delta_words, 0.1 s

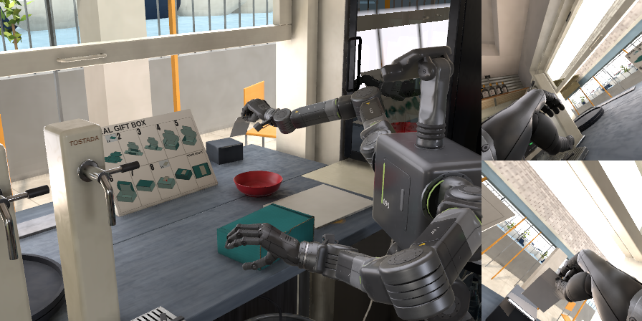R 10 514 2118, -44 56 70, -41 -82 40, 0, tips 16 44 122, 21 54 125, 2 52 125, -11 45 119, -27 50 110. L -12 584 1130, -84 50 19, 48 87 -12, 53, tips 15 -13 124, 21 -81 125, 4 -81 125, -12 -81 122, -28 -83 109. Base. Camera 729, -1 31 95, 100 2 0

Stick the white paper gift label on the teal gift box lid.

R right 0 tipaway 0t504525486i498479489m503491495r500499500l499501500 L right 0 tipaway 0 open 1t500500500i500500500l500500500 B500500500
